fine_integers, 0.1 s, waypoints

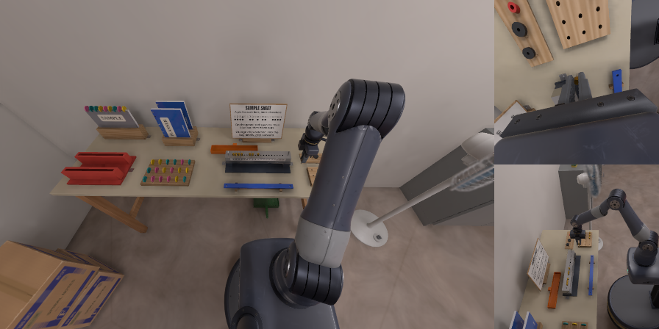R 531 -123 107, 0 0 -100, -100 1 0, 10. Base. Head 0 52. Camera 16 153 723, 62 0 -79, 0 -100 0
53081,-12296,10665,22042,-22311,24,1022,0,0,0,-9,9073

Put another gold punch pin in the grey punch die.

54559,-7524,11409,22028,-22338,-75,22,12,50,-6,-31,9068
